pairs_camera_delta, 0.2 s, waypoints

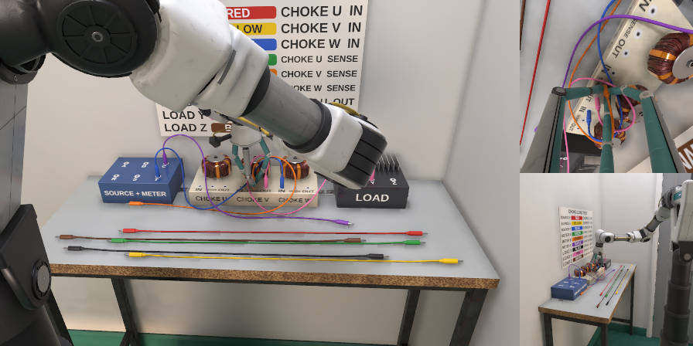R -17 22 1076, 11 74 66, 7 -67 74, 4, tips 0 -11 197, 4 7 198, -4 5 199. Base. Camera 616, -3 -87 -50

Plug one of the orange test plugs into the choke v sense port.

position x=+0 y=+2 z=+1 rotation rx=-0.1 ry=+0.1 rz=+0.2 grip=-4 thumb thumb_x=+0 thumb_y=+0 thumb_z=+0 index index_x=+2 index_y=-3 index_z=-2 middle middle_x=-1 middle_y=-2 middle_z=-2 | base forward=+0 left=+1 turn_left=+0.0
